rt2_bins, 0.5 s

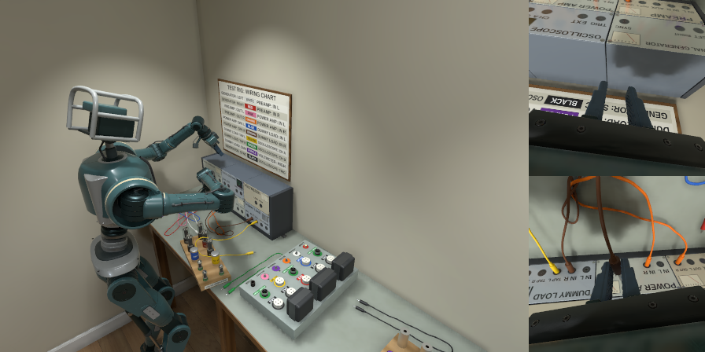R 470 71 940, 38 14 -91, -36 93 0, 14. L 566 271 1128, 50 0 -87, -2 100 -1, 29. Base. Camera -38 -1251 1779, 45 78 -44, 86 -51 -2

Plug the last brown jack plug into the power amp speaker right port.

0 151 113 89 130 125 89 255 128 128 128 128 128 128 189 128 128 128
